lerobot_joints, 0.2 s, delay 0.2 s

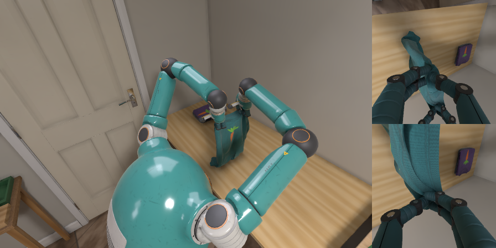R joints 131 31 -71 80 92 -70 2, 539 168 1088, 33 44 -83, 9 86 50, 0, tips 0 -17 143, 12 -9 142, -12 -4 144. L joints 157 62 -96 128 -69 101 164, 383 169 1088, 32 43 -84, 17 85 50, 0, tips 0 -1 143, 12 -13 146, -12 -17 145. Torso joints 405. Base. Camera -89 -435 1654, 36 72 -59, 84 -52 -12
{"right_j1.pos": 130.9, "right_j2.pos": 31.4, "right_j3.pos": -71.1, "right_j4.pos": 80.2, "right_j5.pos": 92.4, "right_j6.pos": -69.6, "right_j7.pos": 1.9, "right_grip.pos": 0, "right_thumb_x.pos": 0.0, "right_thumb_y.pos": -16.9, "right_thumb_z.pos": 142.8, "right_index_x.pos": 11.5, "right_index_y.pos": -8.6, "right_index_z.pos": 141.7, "right_middle_x.pos": -11.5, "right_middle_y.pos": -4.2, "right_middle_z.pos": 144.1, "left_j1.pos": 157.3, "left_j2.pos": 62.1, "left_j3.pos": -96.0, "left_j4.pos": 127.6, "left_j5.pos": -69.0, "left_j6.pos": 101.5, "left_j7.pos": 163.8, "left_grip.pos": 0, "left_thumb_x.pos": 0.0, "left_thumb_y.pos": -0.9, "left_thumb_z.pos": 142.8, "left_index_x.pos": 11.5, "left_index_y.pos": -13.4, "left_index_z.pos": 145.9, "left_middle_x.pos": -11.5, "left_middle_y.pos": -16.6, "left_middle_z.pos": 144.9, "t1.pos": 405.4, "forward.pos": 0.0, "left.pos": 0.0, "turn_left.pos": 0.0}

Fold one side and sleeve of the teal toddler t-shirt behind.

{"right_j1.pos": 127.2, "right_j2.pos": 36.0, "right_j3.pos": -72.4, "right_j4.pos": 85.6, "right_j5.pos": 92.8, "right_j6.pos": -70.2, "right_j7.pos": 0.0, "right_grip.pos": 0, "right_thumb_x.pos": 0.0, "right_thumb_y.pos": 5.7, "right_thumb_z.pos": 131.7, "right_index_x.pos": 11.5, "right_index_y.pos": -20.7, "right_index_z.pos": 133.8, "right_middle_x.pos": -11.5, "right_middle_y.pos": -22.3, "right_middle_z.pos": 132.9, "left_j1.pos": 154.2, "left_j2.pos": 55.7, "left_j3.pos": -96.9, "left_j4.pos": 126.5, "left_j5.pos": -70.0, "left_j6.pos": 95.2, "left_j7.pos": 168.6, "left_grip.pos": 0, "left_thumb_x.pos": 0.0, "left_thumb_y.pos": -23.8, "left_thumb_z.pos": 126.5, "left_index_x.pos": 11.5, "left_index_y.pos": 8.4, "left_index_z.pos": 136.1, "left_middle_x.pos": -11.5, "left_middle_y.pos": 1.1, "left_middle_z.pos": 137.5, "t1.pos": 404.7, "forward.pos": 0.0, "left.pos": 0.1, "turn_left.pos": 0.0}
